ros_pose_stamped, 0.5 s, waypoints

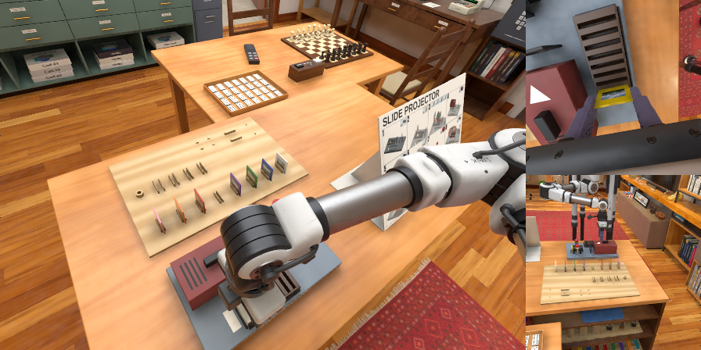R 534 154 87, 1 -1 -100, -94 -35 -1, 49. Base. Camera 402 205 578, 62 -24 -75, -26 -96 9
pose: {position: {x: 0.5345, y: 0.1538, z: 0.0872}, orientation: {x: -0.820, y: 0.572, z: -0.005, w: 0.001}}
gripper: {position: 0.0491}
base: {forward: 0.0000, left: 0.0000, turn_left: 0.000}

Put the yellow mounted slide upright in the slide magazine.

pose: {position: {x: 0.5348, y: 0.1537, z: 0.0755}, orientation: {x: -0.820, y: 0.572, z: -0.006, w: 0.001}}
gripper: {position: 0.0442}
base: {forward: 0.0001, left: 0.0001, turn_left: 0.000}
